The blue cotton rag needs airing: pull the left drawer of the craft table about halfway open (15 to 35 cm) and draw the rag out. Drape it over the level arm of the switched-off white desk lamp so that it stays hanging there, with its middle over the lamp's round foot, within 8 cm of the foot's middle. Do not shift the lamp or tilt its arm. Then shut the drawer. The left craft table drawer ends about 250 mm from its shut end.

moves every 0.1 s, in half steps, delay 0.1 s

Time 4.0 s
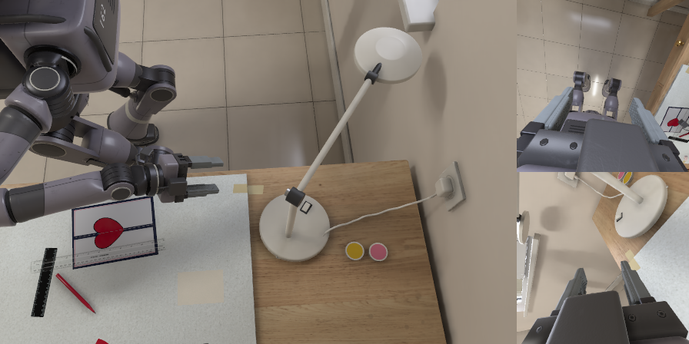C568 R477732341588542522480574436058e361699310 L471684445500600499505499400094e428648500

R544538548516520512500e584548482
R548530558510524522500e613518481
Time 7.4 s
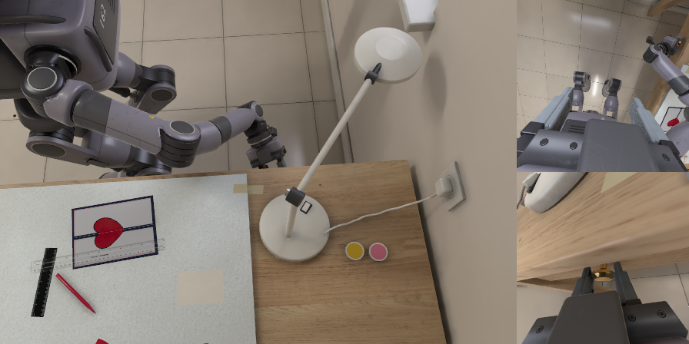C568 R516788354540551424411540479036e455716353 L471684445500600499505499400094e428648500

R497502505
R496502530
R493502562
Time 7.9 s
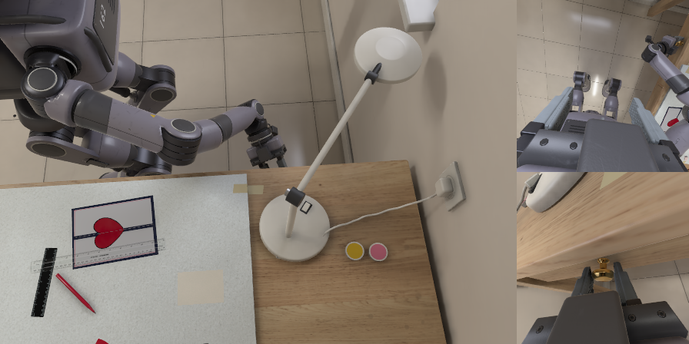C568 R515788357539549422411540481036e456717356 L471684445500600500505500400094e428648500

R490502620
R491502614
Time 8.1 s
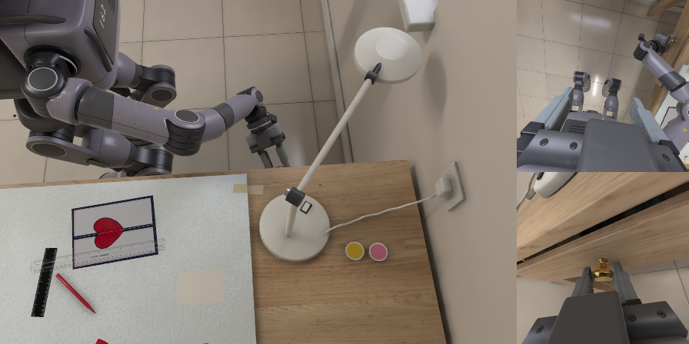C568 R515788368539550422410540481036e458719363 L471684445500600499505500400094e428648500

R491502614
R491502616
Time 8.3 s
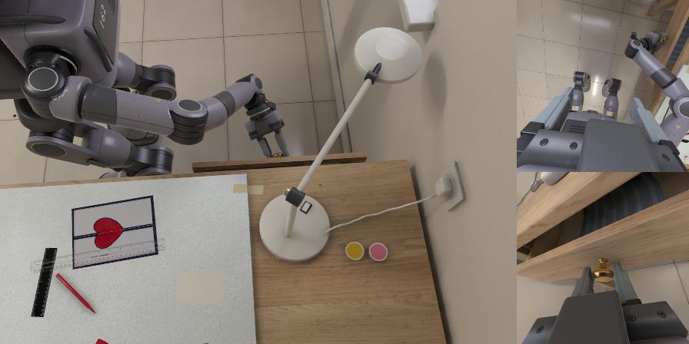C568 R514788377538550422410540481036e459721371 L471684445500600500505500400094e428648500

R491502616
R492502618
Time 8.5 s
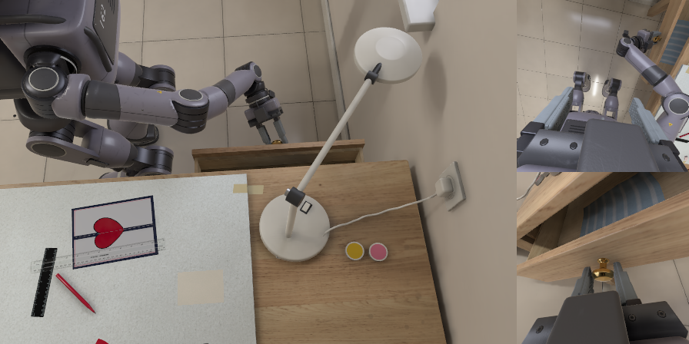C568 R514788387538550422410540481036e459722379 L471684445500600500505500400094e428648500

R492502618
R493502614
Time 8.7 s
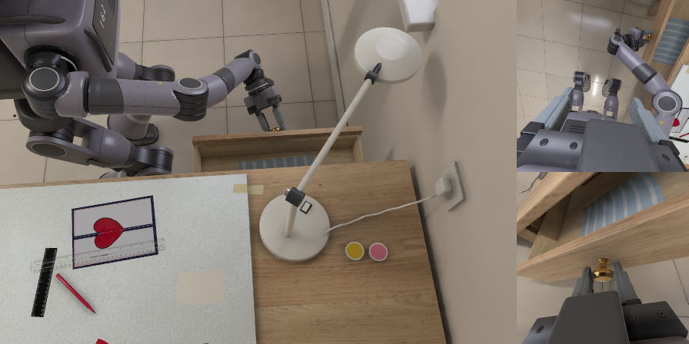C568 R513788398538550422410540482036e458724388 L471684445500600500505500400094e428648500

R492502603
R494502588
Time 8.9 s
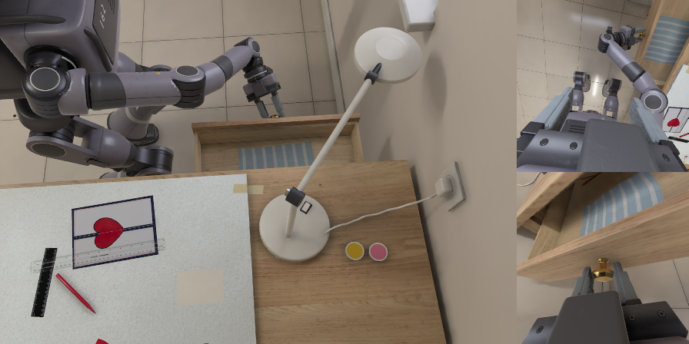C568 R512788408538550422410540482036e456727398 L471684445500600500505500400094e428648500

R495502559
R496502532
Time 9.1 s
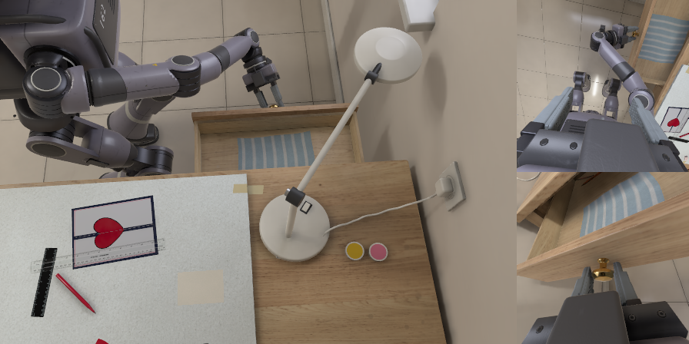C568 R512788414538550422410540482036e452728406 L471684445500600500505500400094e428648500

hold
hold
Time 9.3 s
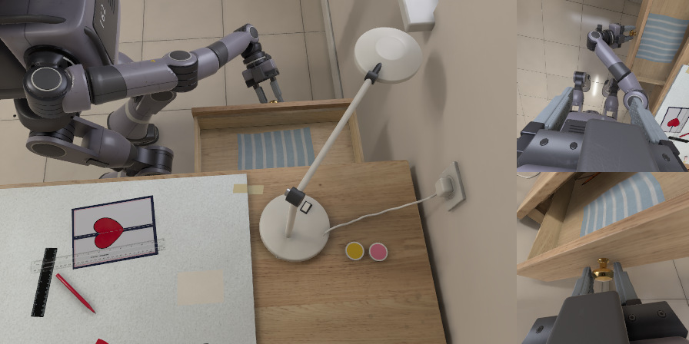C568 R512788418538550423410540481036e451729409 L471684445500600499505499400094e428648500

R498502515502496499523
hold
hold
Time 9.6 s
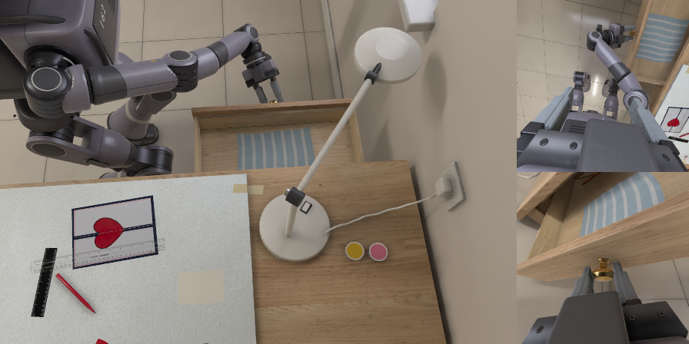C568 R512788418538550423410540481036e451729409 L471684445500600499505499400094e428648500

hold
hold
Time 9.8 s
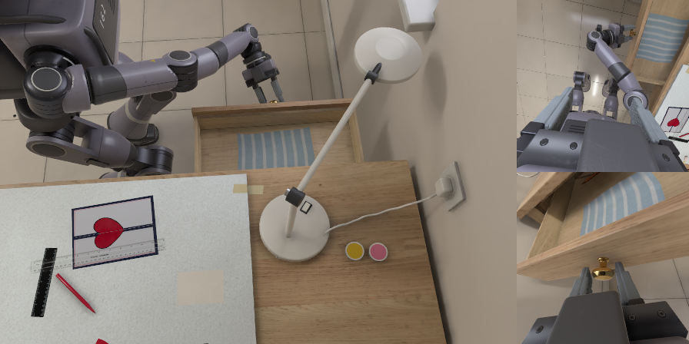C568 R512788419539551423410540481056e451729409 L471684445500600499505499400094e428648500

R500500500500498500500
R498496501
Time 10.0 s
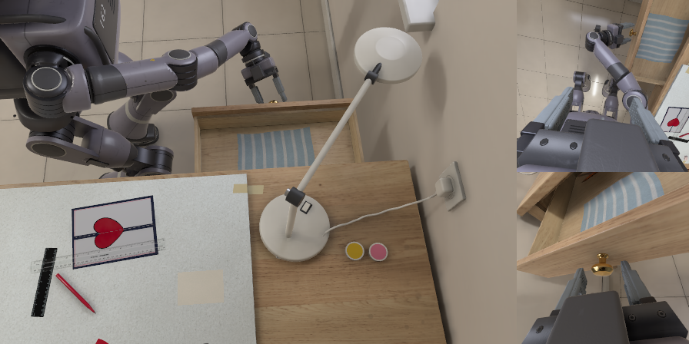C568 R511788420539551424410540480059e451729409 L471684445500600499505499400094e428648500

R488478503502498501500
R481456505509498504500
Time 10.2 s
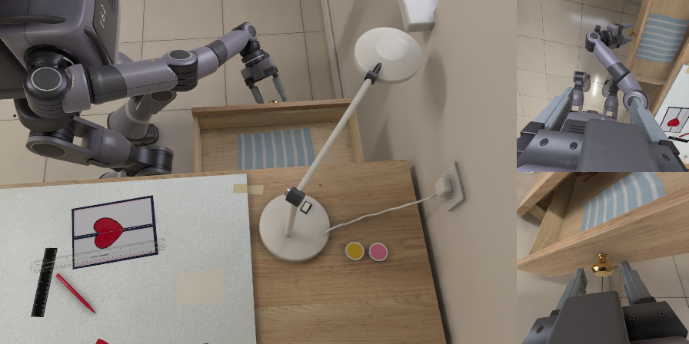C568 R511788420540551424411540479059e451728409 L471684445500600499505499400094e428648500

R489442507516492506500
R501440510521488509495
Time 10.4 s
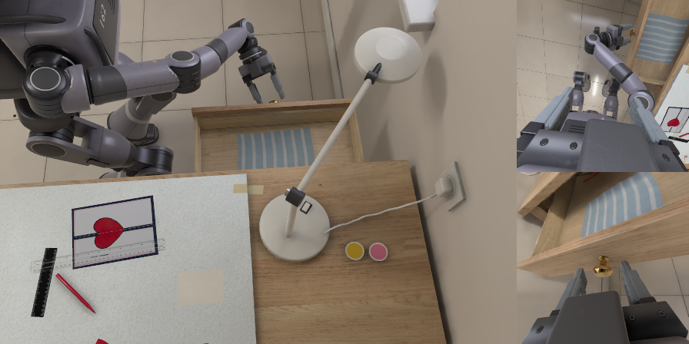C568 R509783420540554426410539480059e455724404 L471684445500600499505499400094e428648500

R505438505524488514500
R505436495525488518492
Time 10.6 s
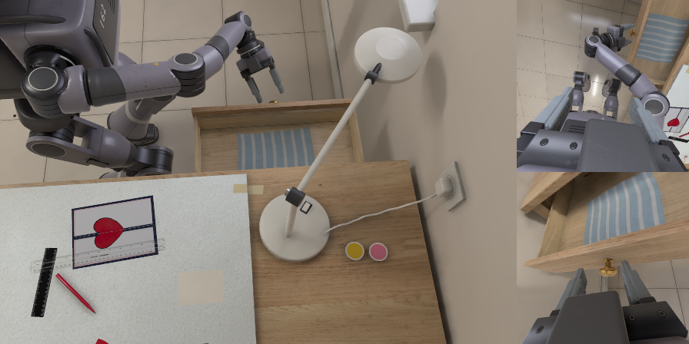C568 R509777421542560432410538478059e458718398 L471684445500600499505499400094e428648500

R498436478525490523500 L500500500
R488442464523492525500
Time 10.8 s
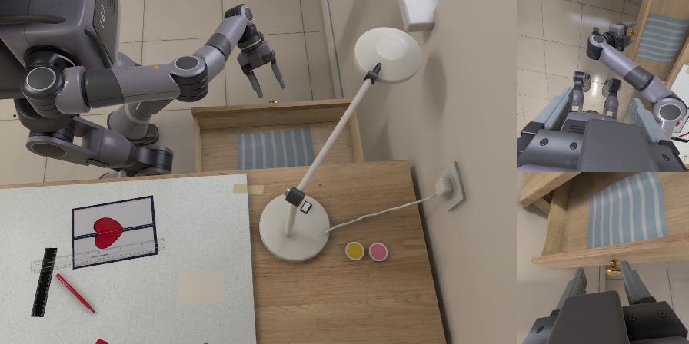C568 R510770421541569440409534477059e460712390 L471684445500600499505499400094e428648500

R477460450521494525500
R469476438520494528500
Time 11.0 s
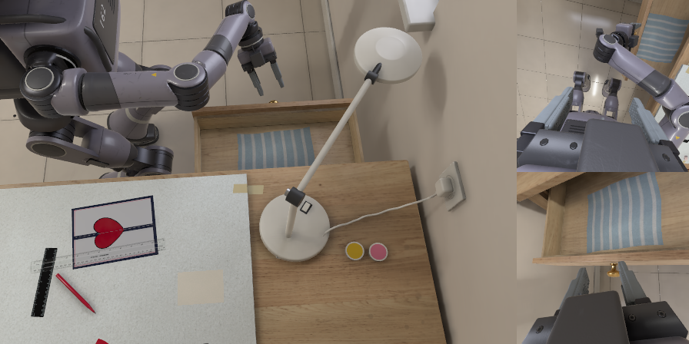C568 R508764418536577448407528477051e461707381 L471684445500600499505499400094e428648500

R463496431520494528500
R458510428522494527500
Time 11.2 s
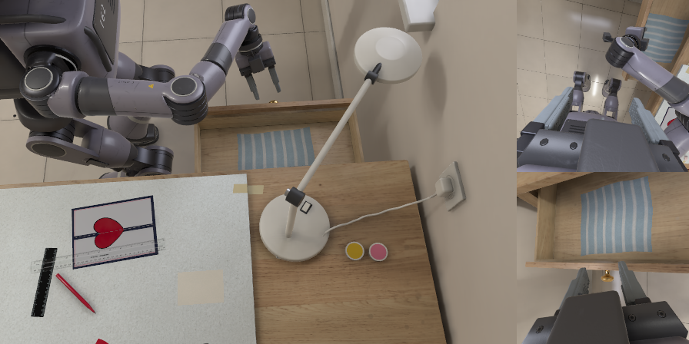C568 R505761411530584455405521476051e461704371 L471684445500600499505499400094e428648500

R457520431522494527500
R457522431521494525500
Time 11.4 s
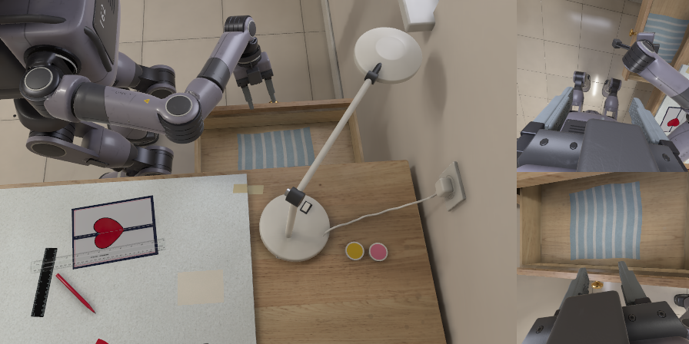C568 R501762404522590462404513475051e458705359 L471684445500600499505499400094e428648500

R464520443518494522500
R472516456513496517500
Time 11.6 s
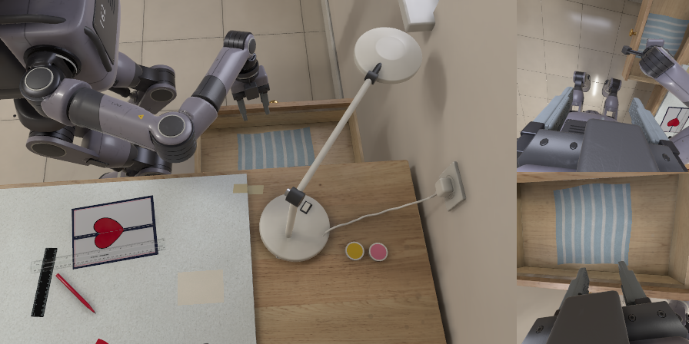C568 R497764397514594470404506474051e455706349 L471684445500600499505499400094e428648500

R484510477507498511500
R494504493
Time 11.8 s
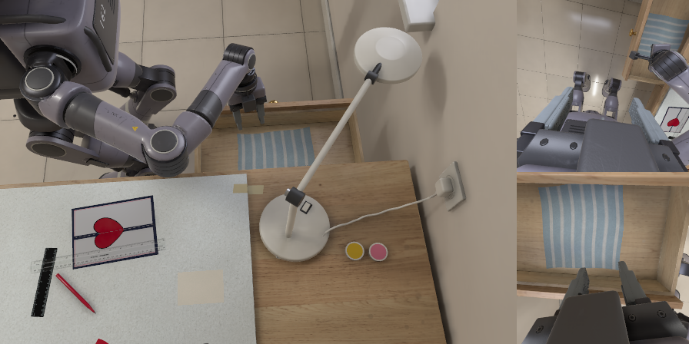C568 R493766392508597476404501472051e452707343 L471684445500600499505499400094e428648500

hold
hold
